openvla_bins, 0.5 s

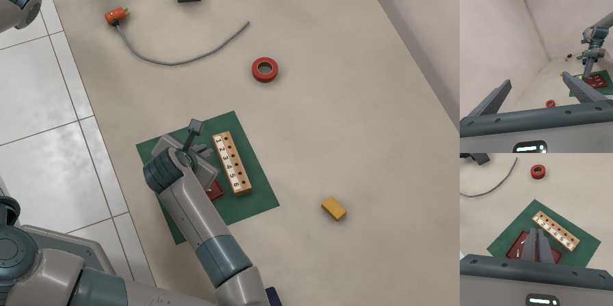R -54 -2 1636, 23 -14 96, 81 57 -11, 6. L -136 -465 1602, 77 60 -23, -63 77 -9, 128. Camera 1514, 1 -47 -88

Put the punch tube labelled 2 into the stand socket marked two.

134 123 131 173 145 93 0 128 128 128 128 128 128 255
